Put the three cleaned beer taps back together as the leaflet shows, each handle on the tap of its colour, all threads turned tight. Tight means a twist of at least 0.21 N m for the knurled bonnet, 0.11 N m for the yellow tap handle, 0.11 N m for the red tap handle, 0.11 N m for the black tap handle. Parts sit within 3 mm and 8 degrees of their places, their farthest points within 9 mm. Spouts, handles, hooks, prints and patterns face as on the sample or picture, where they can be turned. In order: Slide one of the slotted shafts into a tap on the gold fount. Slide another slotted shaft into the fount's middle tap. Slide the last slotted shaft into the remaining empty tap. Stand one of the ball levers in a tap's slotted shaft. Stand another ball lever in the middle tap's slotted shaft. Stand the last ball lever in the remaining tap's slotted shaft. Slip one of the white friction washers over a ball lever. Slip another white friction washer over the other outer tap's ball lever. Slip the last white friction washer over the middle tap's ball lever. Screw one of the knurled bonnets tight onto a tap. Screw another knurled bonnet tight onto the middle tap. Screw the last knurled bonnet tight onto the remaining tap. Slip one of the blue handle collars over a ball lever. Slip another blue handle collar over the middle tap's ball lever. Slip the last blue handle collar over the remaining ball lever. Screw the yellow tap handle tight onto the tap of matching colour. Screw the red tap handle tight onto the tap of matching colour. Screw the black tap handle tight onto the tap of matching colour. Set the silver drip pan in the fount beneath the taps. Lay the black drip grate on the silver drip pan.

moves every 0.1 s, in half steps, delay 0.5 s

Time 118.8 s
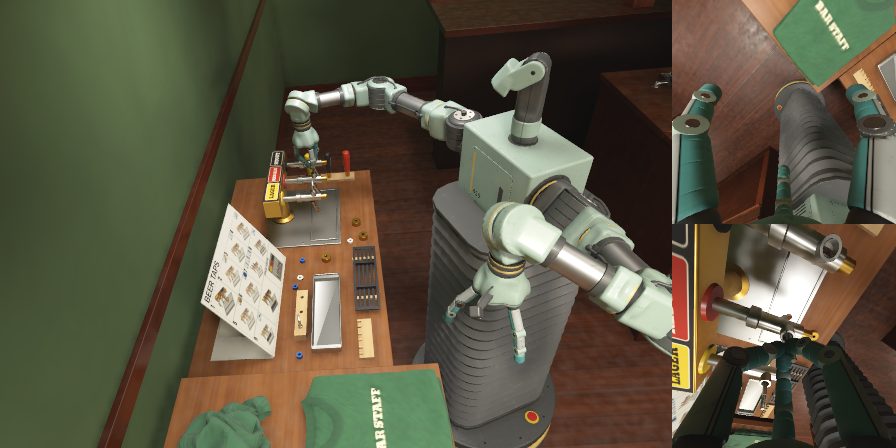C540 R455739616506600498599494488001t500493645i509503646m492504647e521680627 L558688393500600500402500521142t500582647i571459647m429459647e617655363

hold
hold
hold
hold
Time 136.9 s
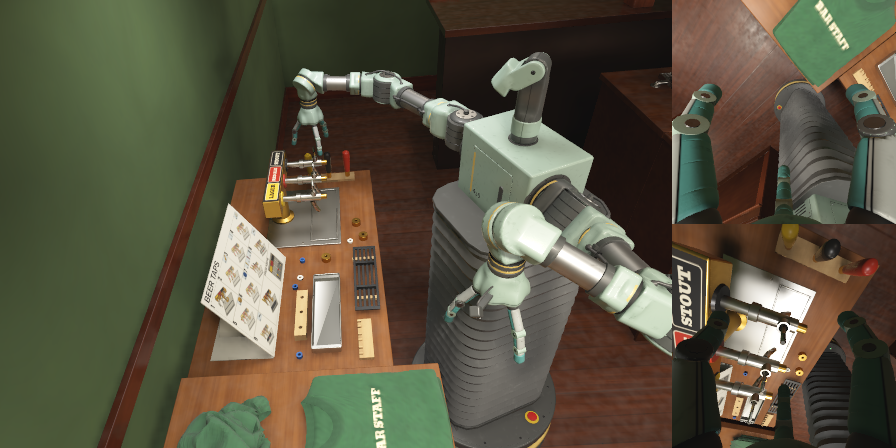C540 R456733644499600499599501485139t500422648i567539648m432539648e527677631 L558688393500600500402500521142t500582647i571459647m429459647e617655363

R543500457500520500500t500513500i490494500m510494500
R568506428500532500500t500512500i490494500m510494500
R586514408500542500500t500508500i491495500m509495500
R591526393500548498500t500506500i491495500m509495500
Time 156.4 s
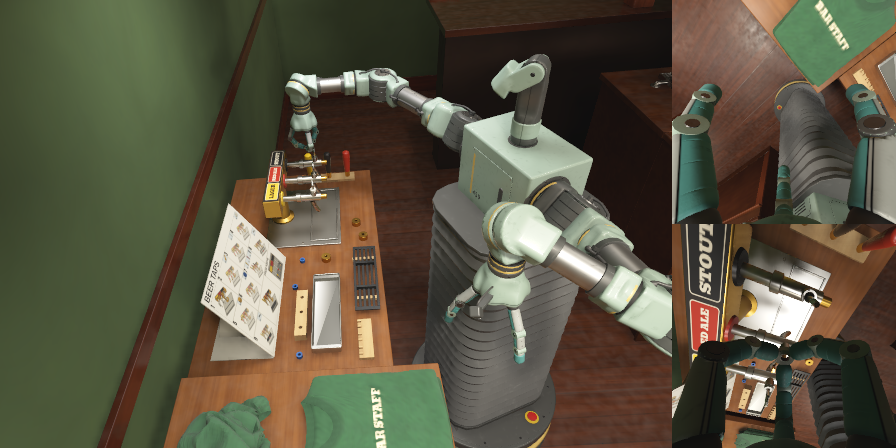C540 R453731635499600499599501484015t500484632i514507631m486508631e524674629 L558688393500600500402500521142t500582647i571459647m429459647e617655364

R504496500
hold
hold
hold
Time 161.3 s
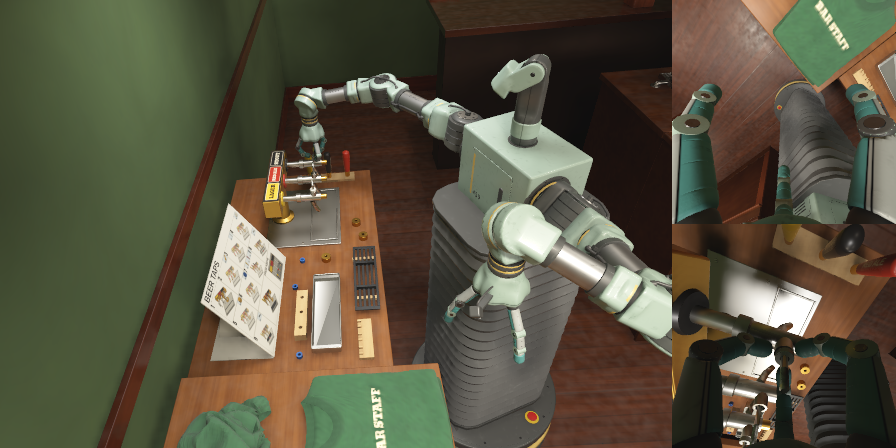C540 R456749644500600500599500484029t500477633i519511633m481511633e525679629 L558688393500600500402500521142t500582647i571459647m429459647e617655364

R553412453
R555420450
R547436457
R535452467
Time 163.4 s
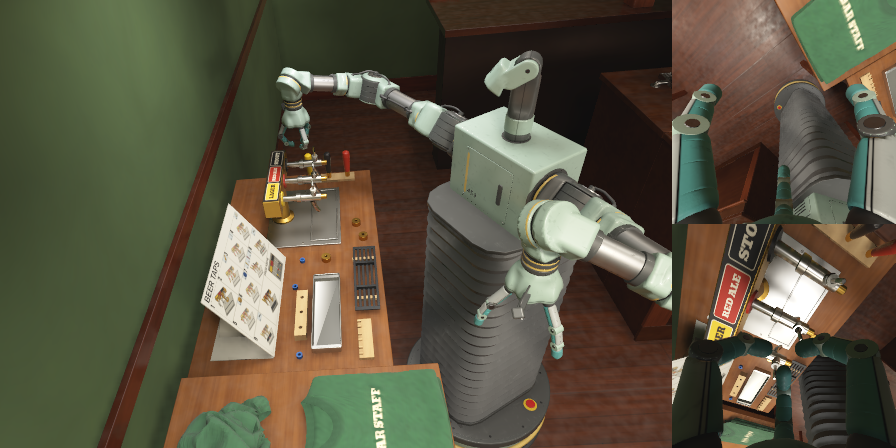C540 R440720613499600500600501504029t500477633i519511633m481511633e507677628 L577688395500600500400500501142t500582647i571459647m429459647e640655377

B502476571
B502478565
B502481557
B501484546
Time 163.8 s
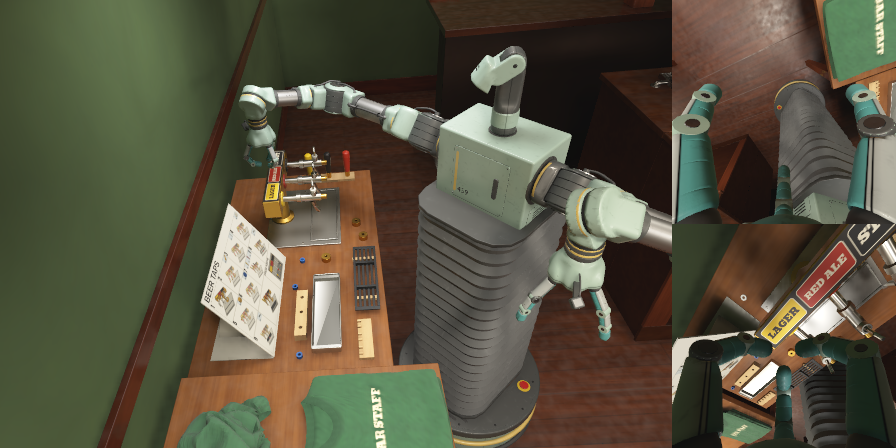C540 R417720587499600500597501524029t500477633i519511633m481511633e484677618 L595688401500600500402500481142t500582647i571459647m429459647e657655393

B501488535
B501492524
B500496511
hold
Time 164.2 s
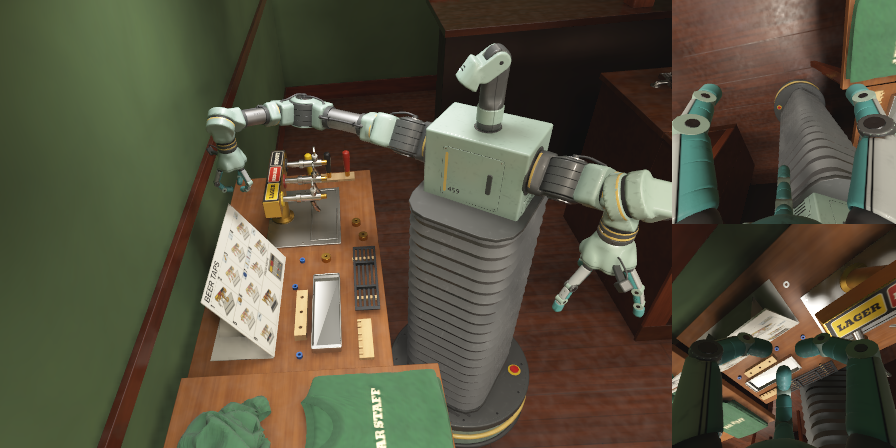C540 R400720556499600500590500543029t500477633i519511633m481511633e458677599 L612688410500600500408500461142t500582647i571459647m429459647e675655416

hold
hold
hold
hold
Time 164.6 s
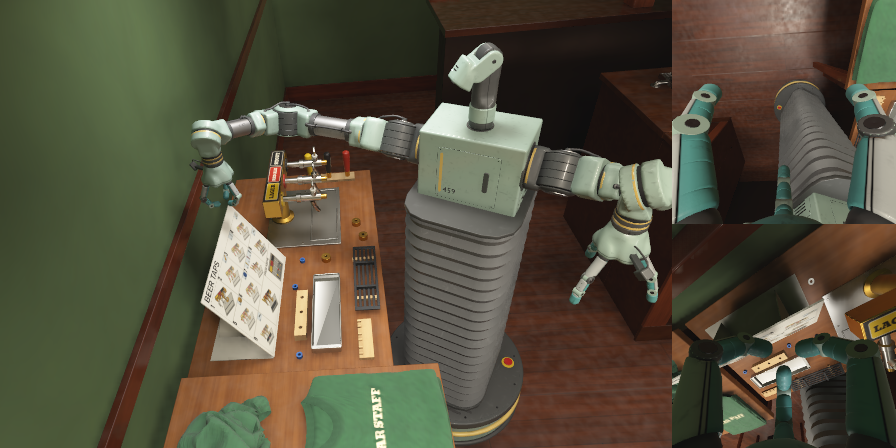C540 R394720540499600500586500552029t500477633i519511633m481511633e446677587 L619688415500600500412500453142t500582647i571459647m429459647e683656429

R499504524498500500500
R495510552496500500500
R492522586494500500500
R489536608492500500500
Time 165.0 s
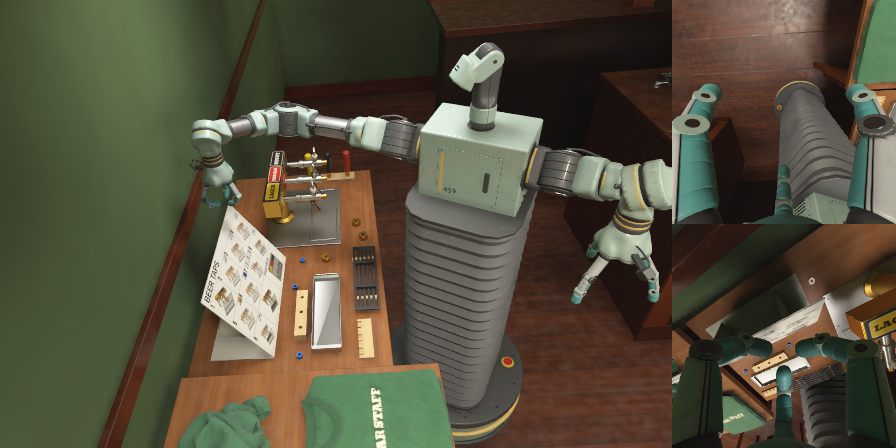C540 R394720541499600500586501552029t500477633i519511633m481511633e446677587 L619688415500600500412500453142t500582647i571459647m429459647e683655430

R487550618492500500500
R487562618492500500500
R489576612492500500500e529546541
R491586602492500500500
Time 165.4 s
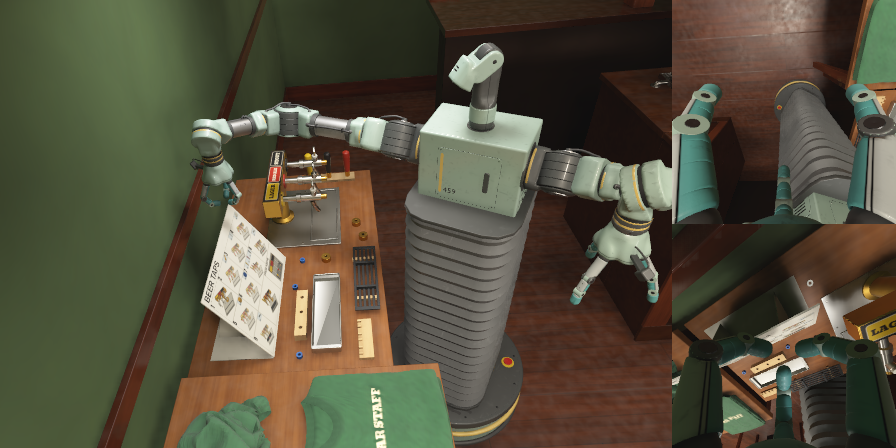C540 R393722547499600498586502552029t500477633i519511633m481511633e448680590 L619688415500600500412500453142t500582647i571459647m429459647e683655430

R494600588492500500500
R496612572492500500500
R499622550492500500500e516552508
R503628528492500500500e512558498
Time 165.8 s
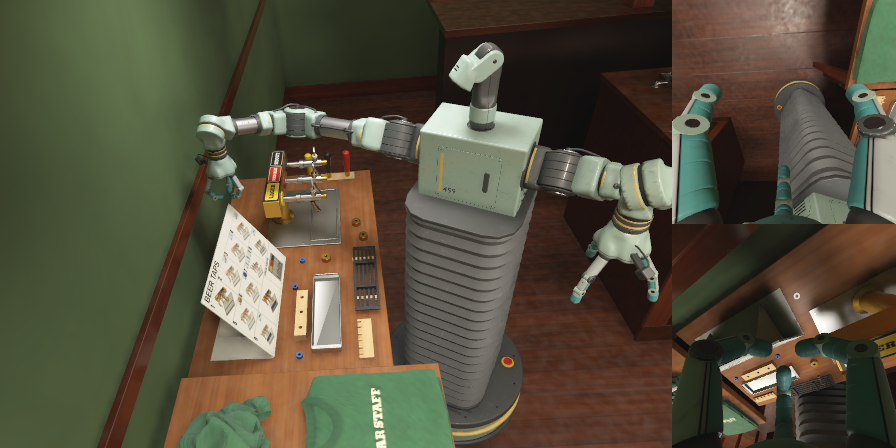C540 R391730563500600494586503552029t500477633i519511633m481511633e452685597 L619688415500600500412500453142t500582647i571459647m429459647e683655430

R506630504492500500500e508564488
R510630486492500500500e508564482
R511624470490500500500e505570474
R513616462490500502500e509592464
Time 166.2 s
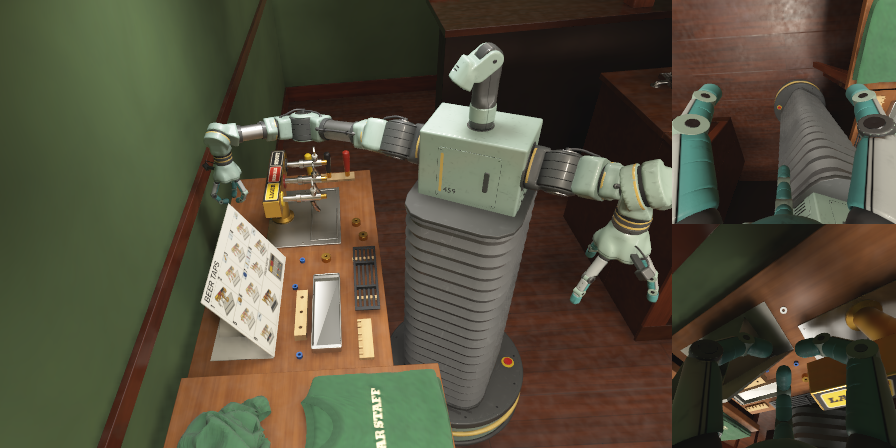C540 R389747577500599489586505551029t500477633i519511633m481511633e456692602 L619688415500600500412500453142t500582647i571459647m429459647e683655430

R513602456492500502500e513602454
R513588454494500500500e512602444
R509568458494500500500e509580446
R509552468e507556458
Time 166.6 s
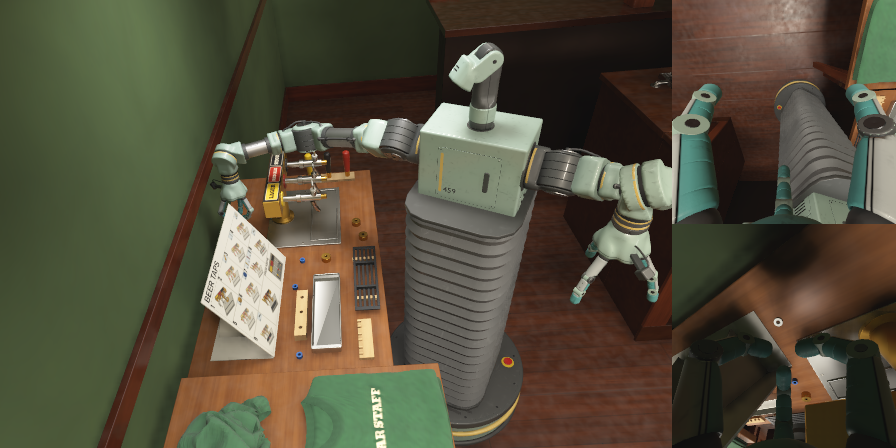C540 R389768578501599485586507551029t500477633i519511633m481511633e458701601 L619688415500600500412500453142t500582647i571459647m429459647e683655430

R506530482e505532474
R506514492
hold
hold
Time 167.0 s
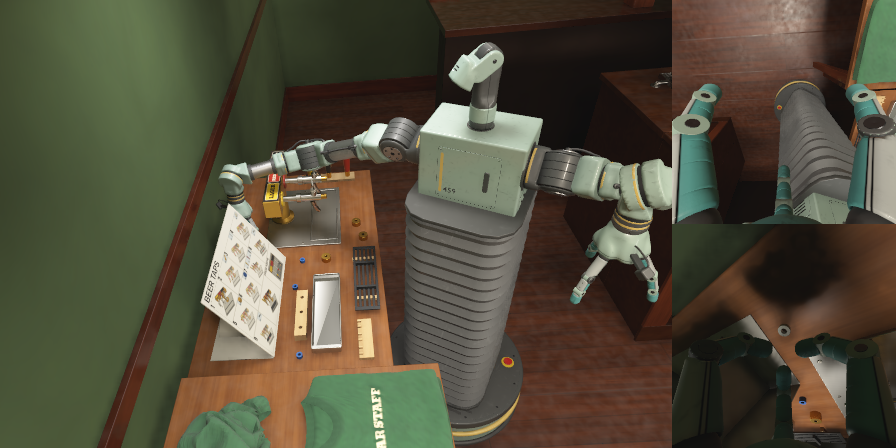C540 R391785571501598480586510551029t500477633i519511633m481511633e459716595 L619688415500600500412500453142t500582647i571459647m429459647e683655430

hold
hold
hold
R500492510500500498500
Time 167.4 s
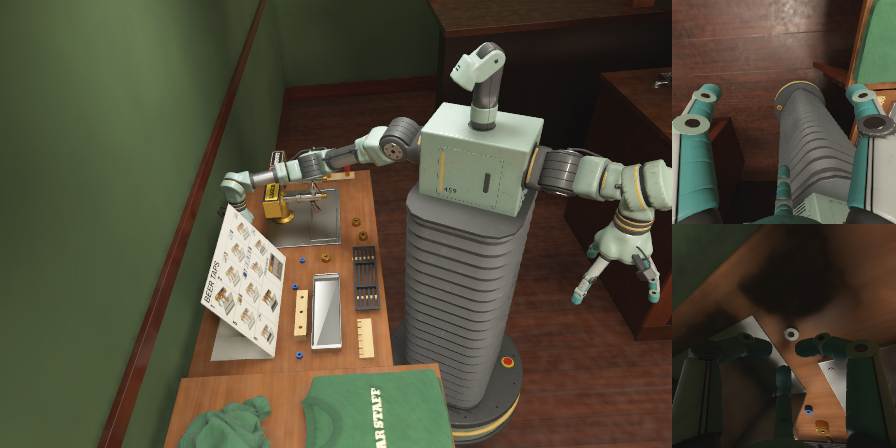C540 R392789568500598480586511551029t500477633i519511633m481511633e460723589 L620689415500600500412500453142t500582647i571459647m429459647e683655430

R499470522502500498500e499472524
R495446534e495454536
R491426540504500500500e491434542
R497420540504500500500
R497416536506500500500
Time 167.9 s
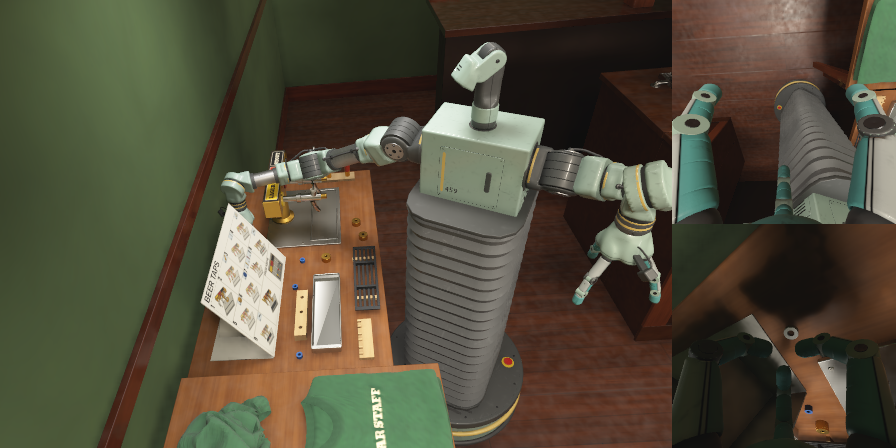C540 R392789568499598480586511551029t500477633i519511633m481511633e460723589 L620689415500600500412500453142t500582647i571459647m429459647e682655430

R497414532506500500500
R497418526506500500500e489438522
R496432518
R498446512
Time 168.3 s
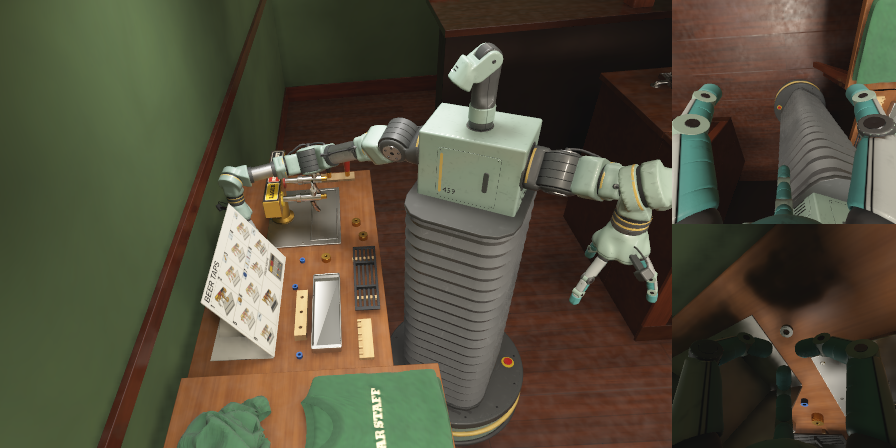C540 R390784572500598481586510551029t500477633i519511633m481511633e460718594 L618688415500600500412500453142t500582647i571459647m429459647e683655430

R500466506502500500500
hold
hold
hold
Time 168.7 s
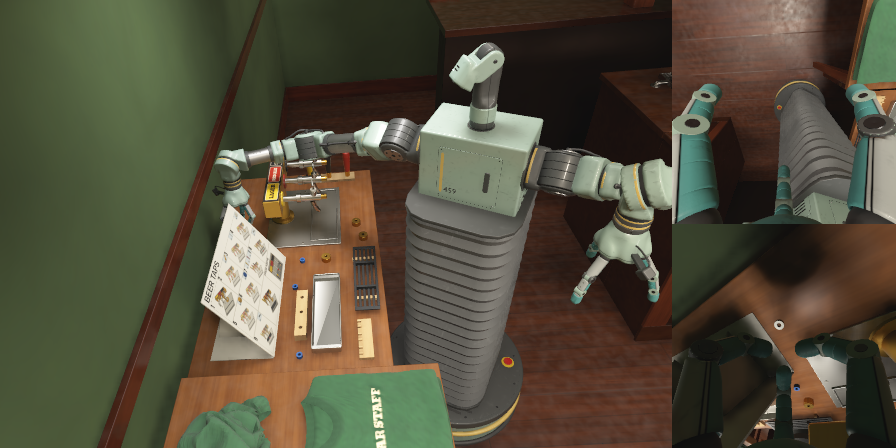C540 R390770577500599484586508551029t500477633i519511633m481511633e458708599 L619688415500600500412500453142t500582647i571459647m429459647e683655430

R502496502
hold
hold
Re498482504
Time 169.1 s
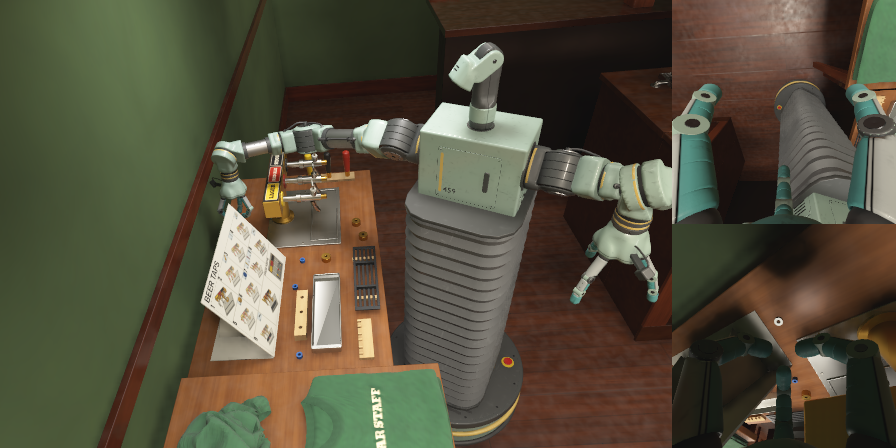C540 R389764579500599485586507551029t500477633i519511633m481511633e458703601 L619688415500600500412500453142t500582647i571459647m429459647e683655430

Re496472506
Re496462508
Re496462506
Re494458504
Re494458502
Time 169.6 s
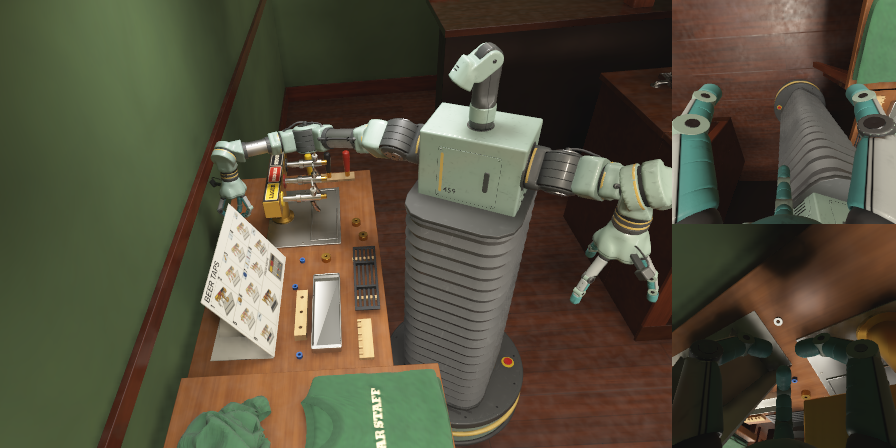C540 R389764579501599486586507551029t500477633i519511633m481511633e458703601 L619688415500600500412500453142t500582647i571459647m429459647e683655430

R502496502e494460500
Re494466498
Re492468496
Re494470496
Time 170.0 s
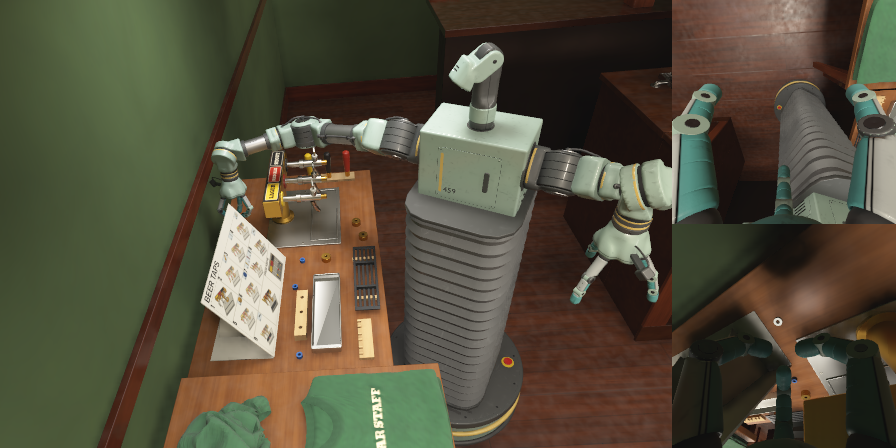C540 R389764579500599486586507551029t500477633i519511633m481511633e457698602 L619688415500600500412500453142t500582647i571459647m429459647e683655430

Re492468494
Re494472494
Re494470494
Re494472494
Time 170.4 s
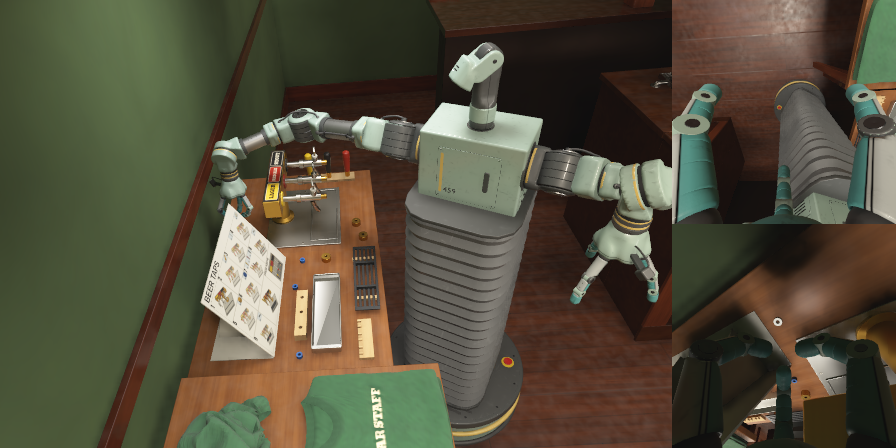C540 R389764579501599486586507551029t500477633i519511633m481511633e456691603 L619688415500600500412500453142t500582647i571459647m429459647e683655430

Re494472492
Re492470492
Re492466490
Re492466490
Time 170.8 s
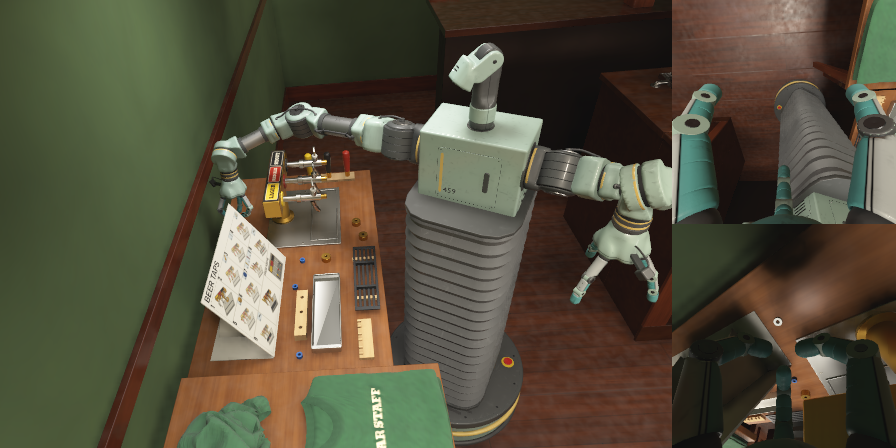C540 R389764579501599486586507551029t500477633i519511633m481511633e455686602 L619688415500600500412500453142t500582647i571459647m429459647e683655430

Re492466490
Re492466490
Re492466490
Re492466490
Re492466490
Re492466490
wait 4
Re494486494
hold
Re494476494
Re494480494
hold
Re494478492
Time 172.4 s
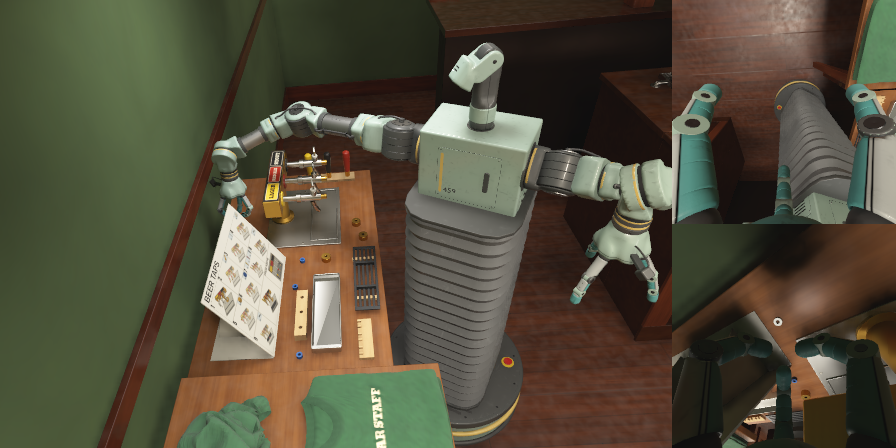C540 R389764579501599485586507551029t500477633i519511633m481511633e455685602 L619688415500600500412500453142t500582647i571459647m429459647e683655430

Re496478492
Re494480492
Re494480492
Re494480492
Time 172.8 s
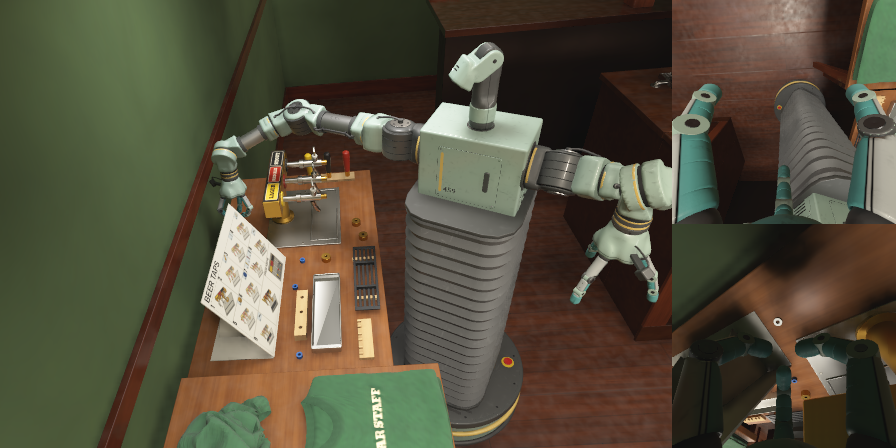C540 R389764579501599486586507551029t500477633i519511633m481511633e454683601 L619688415500600500412500453142t500582647i571459647m429459647e683655430

Re494480492
Re494480492
Re494480492
Re494480492
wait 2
R504520494498500502500
R508548484496500502500
R509582470494498500500
R511602460492498500500
R511604460
R511594464494500502500
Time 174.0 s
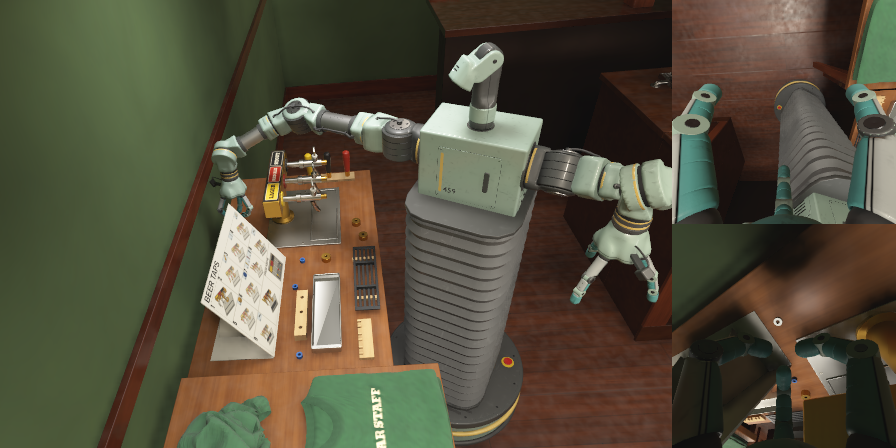C540 R389764579501599485586507551029t500477633i519511633m481511633e454682601 L619688415500600500412500453142t500582647i571459647m429459647e683655430

R509572470e476524443
R507550480496502502500e483524458
R506528488e491520478
R506512494
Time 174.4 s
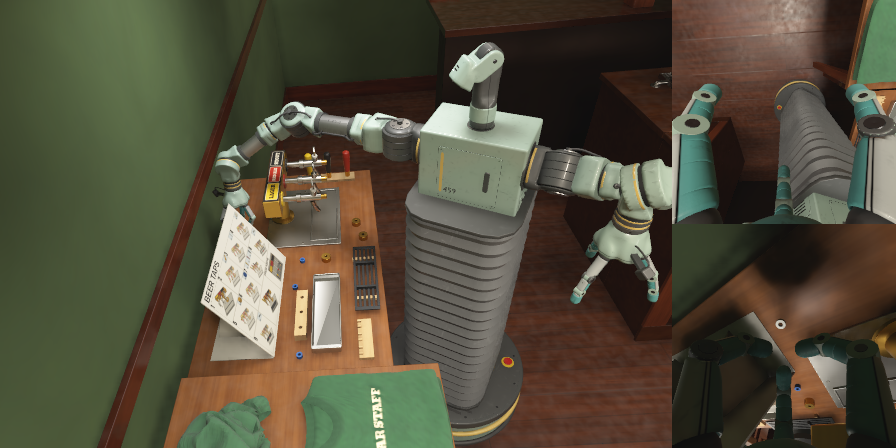C540 R390775575501598482585508551029t500477633i519511633m481511633e451683596 L619688415500600500412500453142t500582647i571459647m429459647e683655430

hold
hold
hold
hold
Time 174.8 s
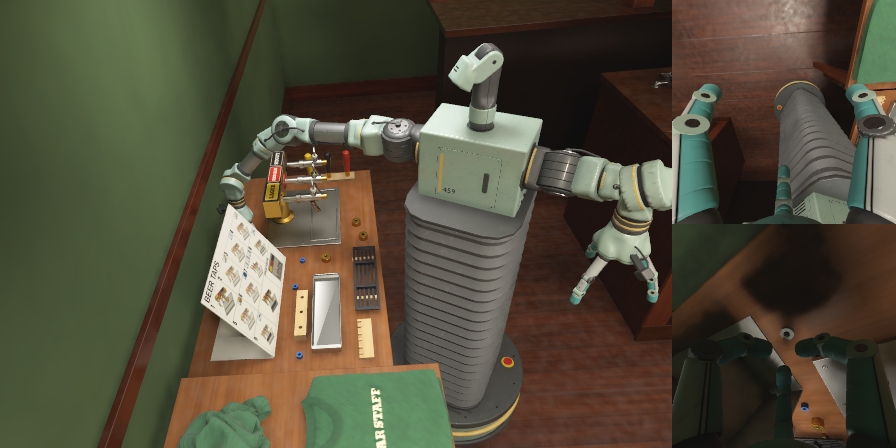C540 R391789569500598480585510551029t500477633i519511633m481511633e446687586 L619689415500600500412500453142t500582647i571459647m429459647e683656430

hold
hold
hold
hold
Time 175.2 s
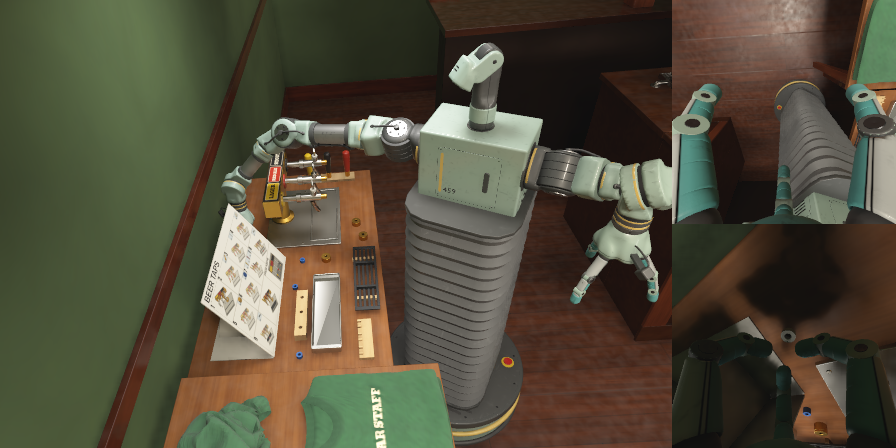C540 R392791568500598479586511551029t500477633i519511633m481511633e446688585 L619688415500600500412500453142t500582647i571459647m429459647e683655430

R502496500
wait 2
R502514498
R502534498
R502546498
R502546500
R502538500
R502528500
hold
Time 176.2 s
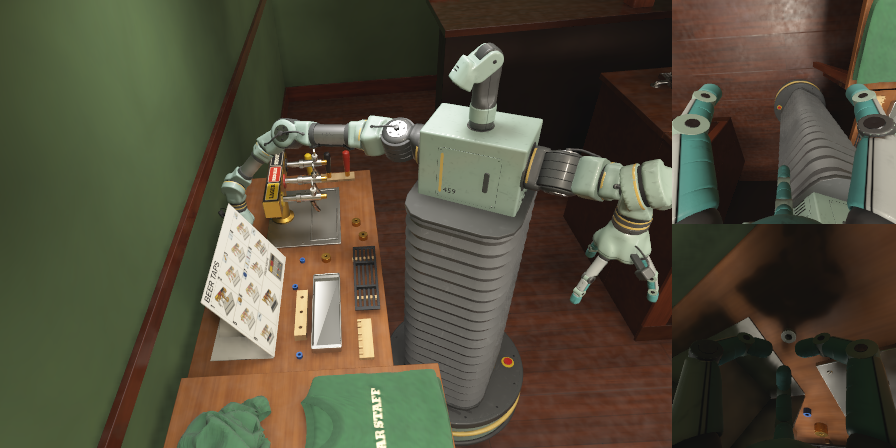C540 R392792568500598479586511551029t500477633i519511633m481511633e446688585 L619688415500600500412500453142t500582647i571459647m429459647e683655430

hold
hold
Rt500505500i498499502m504498500
Rt500506500i497499502m505498500
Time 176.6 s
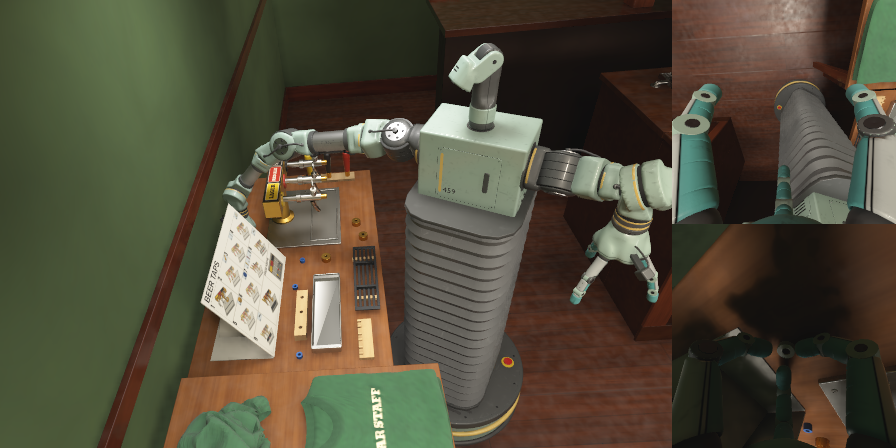C540 R392800568500598479586510551029t500477633i519511633m481511633e444694579 L619688415500600500412500453142t500582647i571459647m429459647e683655430

R502502498i497498502m505498500
Rt500504500i497498502m505497500
Rt500504500i497498501m504497500
Rt500501500i500499501m500499500
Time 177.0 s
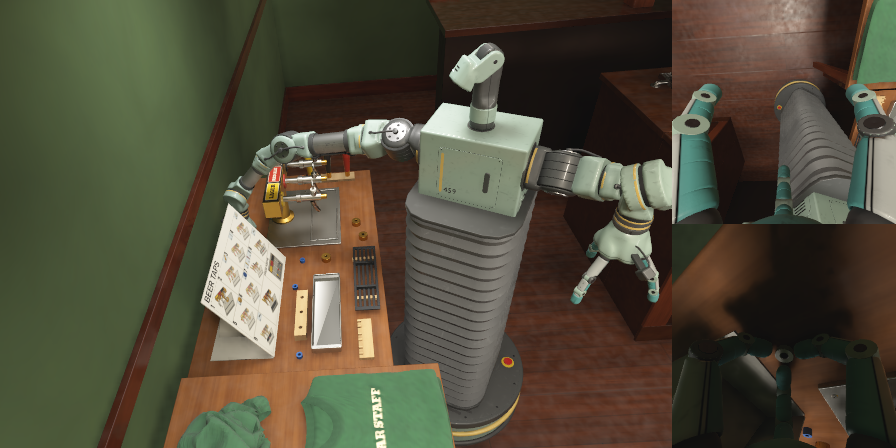C540 R392801568500598480586511551028t500477633i518510631m481511633e444696578 L619688415500600500412500453142t500582647i571459647m429459647e683655430

Rt500501498i499499499m503498497
Rt500502497i497498498m505497496
hold
Rm504498498
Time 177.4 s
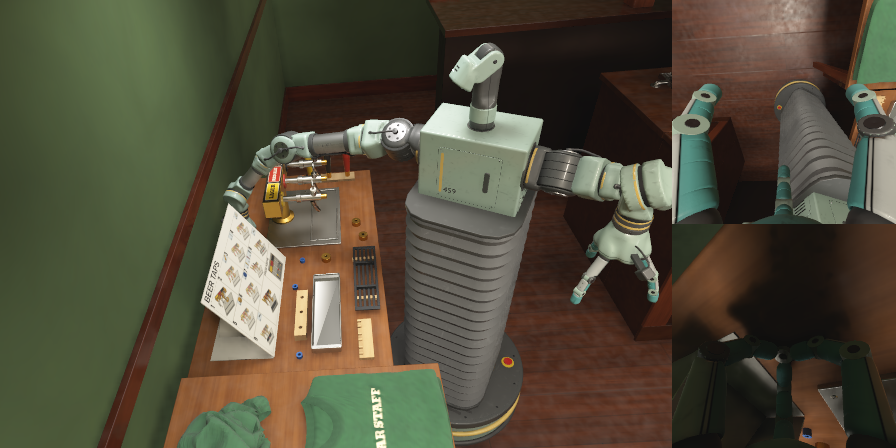C540 R392801568500598480586511551016t500484633i513508632m486508633e444696578 L619688415500600500412500453142t500582647i571459647m429459647e683655430

Rt500502499
hold
hold
R504498510
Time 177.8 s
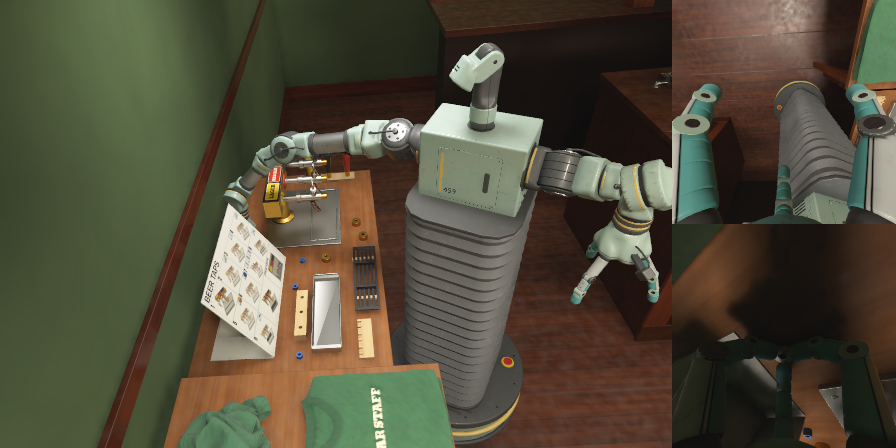C540 R392801568500598480586511551015t500484632i513508631m487508632e444696577 L619688415500600500412500453142t500582647i571459647m429459647e683655430

R503498522
R503498538
R501498548
R503498546
R503500540
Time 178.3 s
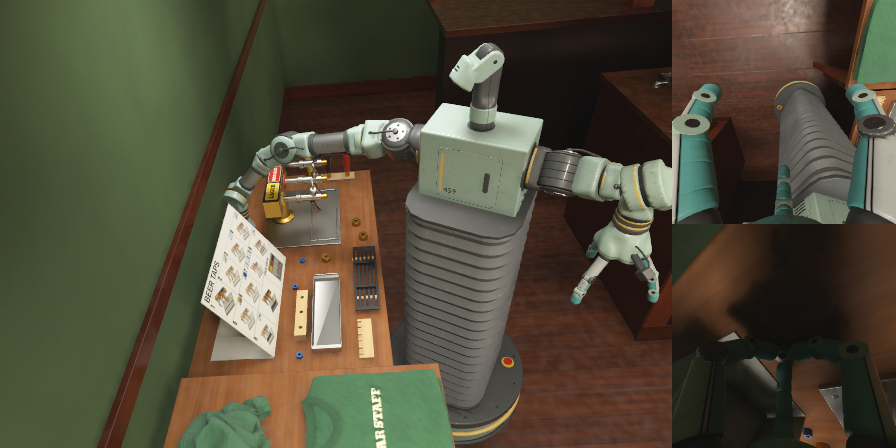C540 R392801568500598480586511551015t500484632i513508631m487508632e444696577 L619688415500600500412500453142t500582647i571459647m429459647e683655430

R503500526i496497497m504497497
hold
Rt500504499i494497496m506496496
hold
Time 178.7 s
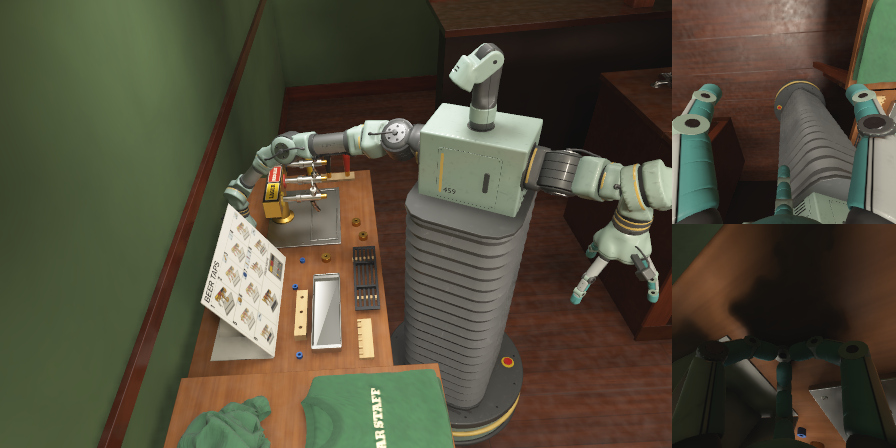C540 R392801573500598479586511551015t500484632i513508632m487508632e445697579 L619688415500600500412500453142t500582647i571459647m429459647e683655430

hold
R502498502
hold
hold
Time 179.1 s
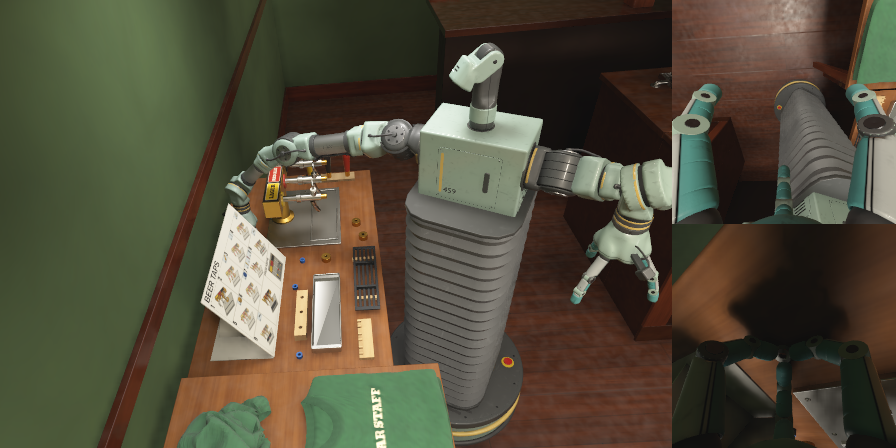C540 R391801578500598479586511550015t500484632i513507631m487508632e445699579 L619688415500600500412500453142t500582647i571459647m429459647e683655430

hold
hold
Rt500503498i496497497m505498497
Rt500501499i499499499m501499499
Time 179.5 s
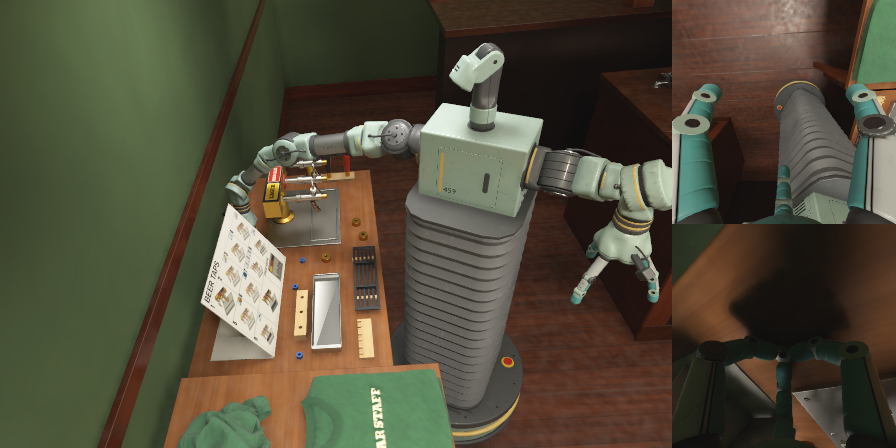C540 R391801578500598479586511551015t500484632i513508631m487508632e445699579 L619688415500600500412500453142t500582647i571459647m429459647e683655430

Rt500499500i501501500m499500500
Rt500497500i502501500m498501500
Rt500496500i503502500m496502500
Rt500495500i505503500m495503500
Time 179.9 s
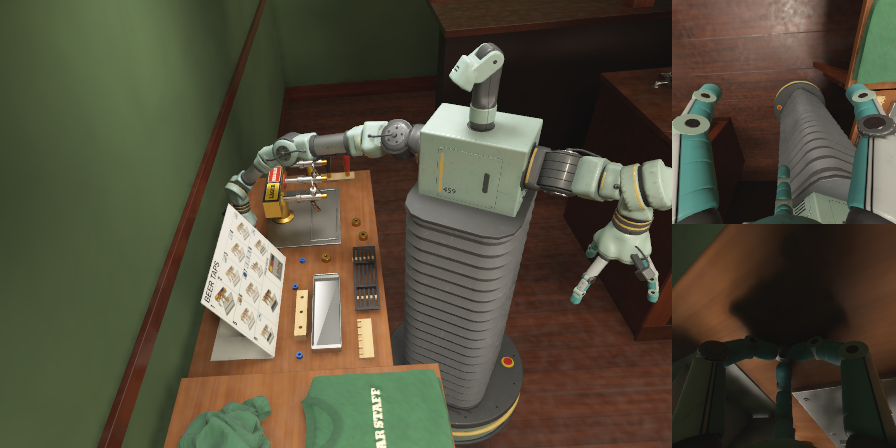C540 R391801578500598479586511551015t500484632i513508631m487508632e445699579 L619688415500600500412500453142t500582647i571459647m429459647e683655430

R502496500i506503501
Ri506503502
Rt500499501i506503503
hold
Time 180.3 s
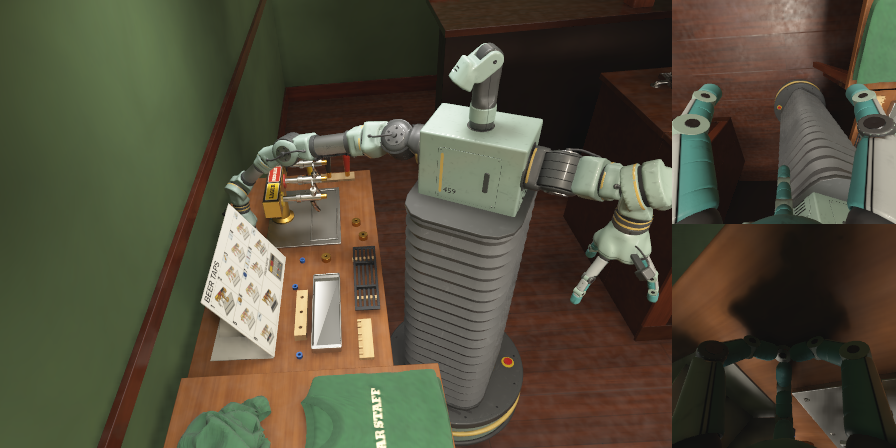C540 R391801578500598479586511551017t500483632i513508631m486508632e445699579 L619688415500600500412500453142t500582647i571459647m429459647e683655430

Ri505502503
Rm499500500
Ri505502503
hold
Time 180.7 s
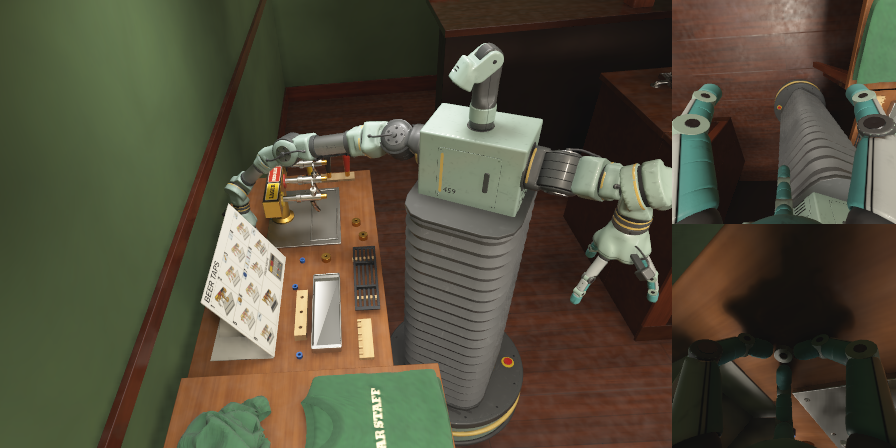C540 R391801578500598479586511551027t500478632i518511631m481511632e445699579 L619688415500600500412500453142t500582647i571459647m429459647e683655430

Ri505502504
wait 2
R504490502502500500500
R506474504508500498500
R506460504518500498500
R506454502526500499500i499500500
R504458500528498501500i497499498
R504468498526498501500i496498498
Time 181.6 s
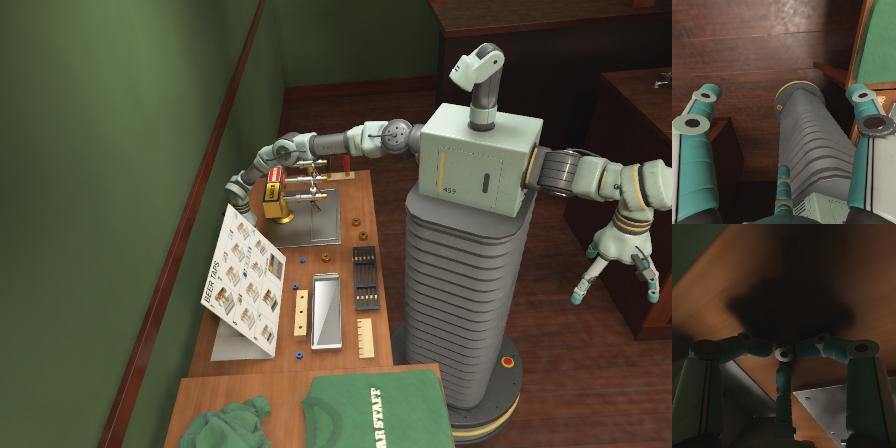C540 R391800578500598480586511550029t500478633i520511632m480511632e445699579 L619688415500600500412500453142t500582647i571459647m429459647e683655430

R502478500518500502500
Ri498499499
R500494502504500500500
hold
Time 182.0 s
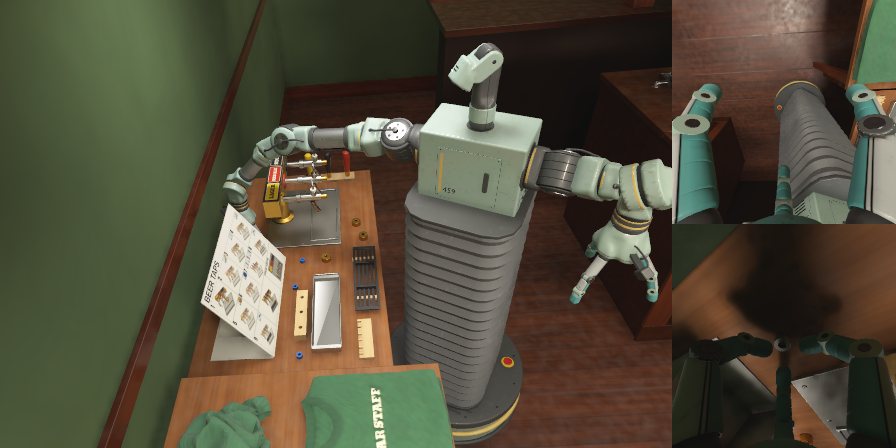C540 R392795579501599489586504551031t500478633i523513635m480511632e445692582 L619688415500600500412500453142t500582647i571459647m429459647e683655430

R502496500
hold
hold
hold
